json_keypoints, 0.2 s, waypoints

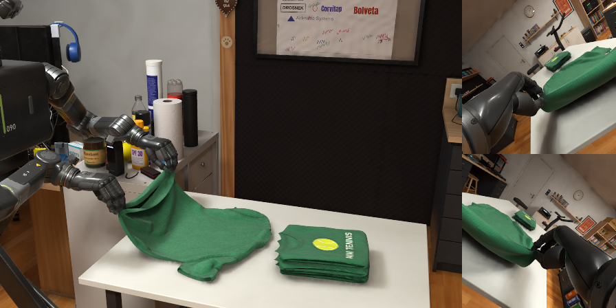R 397 -39 940, 51 8 -86, 84 14 52, 0, tips 18 47 122, 27 56 126, 4 52 125, -12 49 122, -28 51 110. L 398 276 938, 51 -8 -86, -85 15 -51, 0, tips 17 -46 121, 23 -58 126, 4 -56 125, -12 -51 122, -28 -53 109. Base. Camera 1100 -1165 1531, -30 90 -32, 95 32 0
{"right": {"points": [335.2, -48.3, 1042.6, 388.2, -40.0, 934.7, 405.1, -37.1, 945.1], "thumb": [18.4, 47.3, 121.5], "index": [27.1, 55.7, 125.9], "middle": [4.2, 52.4, 124.6], "ring": [-12.3, 48.9, 122.0], "little": [-27.9, 50.8, 109.5]}, "left": {"points": [337.0, 286.2, 1041.3, 389.3, 277.7, 933.2, 406.2, 274.8, 943.4], "thumb": [16.8, -46.0, 121.3], "index": [22.9, -58.2, 125.7], "middle": [3.9, -55.7, 125.0], "ring": [-12.4, -51.3, 121.7], "little": [-28.1, -53.2, 109.2]}, "base": [0.0, 0.0, 0.000]}

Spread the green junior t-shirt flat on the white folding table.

{"right": {"points": [325.7, -46.8, 1024.4, 373.9, -39.1, 914.3, 391.2, -36.2, 923.9], "thumb": [19.2, 69.2, 109.8], "index": [20.2, 37.9, 117.9], "middle": [4.6, 45.9, 121.5], "ring": [-12.4, 48.8, 122.0], "little": [-27.8, 50.8, 109.5]}, "left": {"points": [327.6, 288.3, 1024.8, 375.1, 279.8, 914.5, 392.4, 276.7, 924.0], "thumb": [18.9, -66.7, 110.3], "index": [20.3, -40.6, 118.6], "middle": [4.3, -48.8, 121.5], "ring": [-12.4, -51.2, 121.7], "little": [-28.0, -53.6, 109.3]}, "base": [-0.2, 0.0, 0.000]}
